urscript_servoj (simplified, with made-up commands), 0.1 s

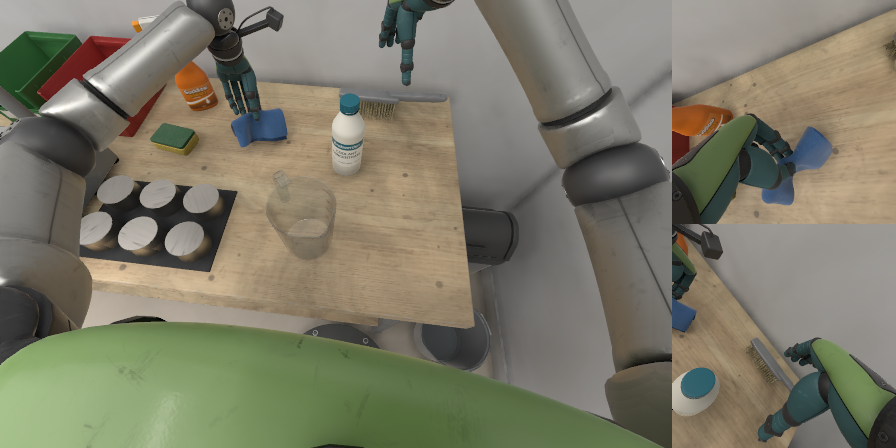R joints 73 14 -50 88 48 -92 30, 621 0 233, 0 0 -100, 91 42 0, 96, tips 15 -12 123, 21 106 124, 4 106 125, -13 107 122, -28 104 102. L joints 65 45 -57 82 61 -95 55, 597 305 81, -39 -20 -90, -80 -40 44, 3, tips 15 -36 125, 21 -54 126, 4 -55 125, -13 -48 122, -28 -51 109. Camera 112 12 531, 45 9 -89, 19 -98 0
right: servoj([1.2779, 0.2438, -0.8753, 1.5315, 0.8319, -1.6063, 0.5256])
right: rq_move(0)
right: set_thumb([0.015, -0.012, 0.123])
right: set_index([0.021, 0.106, 0.124])
right: set_middle([0.004, 0.106, 0.125])
right: set_ring([-0.013, 0.107, 0.122])
right: set_little([-0.028, 0.104, 0.102])
left: servoj([1.1405, 0.7834, -0.9964, 1.4271, 1.0683, -1.6620, 0.9634])
left: rq_move(246)
left: set_thumb([0.015, -0.036, 0.125])
left: set_index([0.021, -0.054, 0.126])
left: set_middle([0.004, -0.055, 0.125])
left: set_ring([-0.013, -0.048, 0.122])
left: set_little([-0.028, -0.051, 0.109])

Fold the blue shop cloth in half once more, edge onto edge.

left: servoj([1.1424, 0.7815, -0.9965, 1.4203, 1.0705, -1.6644, 0.9588])
left: rq_move(255)
left: set_thumb([0.015, -0.039, 0.124])
left: set_index([0.021, -0.053, 0.125])
left: set_ring([-0.013, -0.049, 0.122])
